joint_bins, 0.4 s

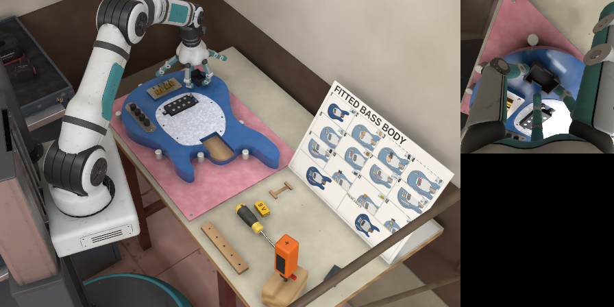R joints -49 48 79 2 50 139, 481 500 66, 2 6 -100, -1 -100 -6, 57, tips 0 -34 145, 113 -37 129, 22 31 147, -21 30 147, -113 -37 129. Torso joints 665. Base. Camera 119 -972 1354, 21 64 -74, 94 -33 -2

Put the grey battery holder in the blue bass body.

128 129 128 128 127 128 67 128 128 128 128 128 128 128 128 128 128 128 128 128 128 128 128 128 128 128
